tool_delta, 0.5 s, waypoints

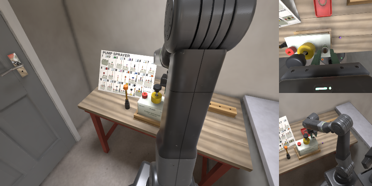R 160 483 523, 0 100 0, 92 0 -39, 30. Base. Camera 676, 0 66 75, 100 0 0

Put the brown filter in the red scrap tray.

R500499507500500500500 B500500500
